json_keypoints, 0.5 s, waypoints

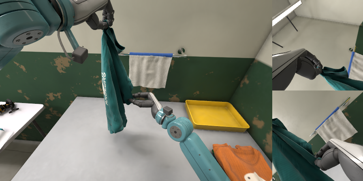R 536 70 301, 10 99 -3, 99 -10 8, 0, tips 9 44 121, 17 53 124, 3 57 124. L 531 136 580, 84 0 -54, -48 48 -74, 0, tips 15 -45 121, 23 -55 125, 4 -54 123. Base. Head 6 36. Camera 147 9 624, 81 8 -58, 10 -99 0
{"right": {"points": [524.2, -49.1, 304.5, 526.0, 71.2, 300.0, 545.9, 69.3, 301.6], "thumb": [9.0, 44.3, 121.1], "index": [17.3, 52.8, 124.5], "middle": [3.4, 56.8, 124.5]}, "left": {"points": [429.8, 135.9, 645.0, 525.9, 141.0, 572.7, 535.4, 131.4, 587.4], "thumb": [14.9, -44.6, 121.5], "index": [22.9, -54.9, 124.8], "middle": [4.3, -53.8, 123.4]}, "base": [0.0, 0.0, 0.000], "head": [0.101, 0.621]}

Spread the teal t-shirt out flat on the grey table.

{"right": {"points": [518.0, -77.3, 334.8, 523.2, 41.8, 318.0, 542.3, 40.2, 323.8], "thumb": [17.6, 63.3, 112.5], "index": [20.0, 37.5, 117.4], "middle": [4.8, 49.7, 121.1]}, "left": {"points": [429.3, 150.0, 643.2, 525.4, 155.1, 570.8, 534.9, 145.5, 585.5], "thumb": [18.2, -63.3, 112.4], "index": [19.5, -40.1, 117.6], "middle": [4.8, -49.9, 121.0]}, "base": [-0.2, -0.2, 0.000], "head": [0.100, 0.622]}
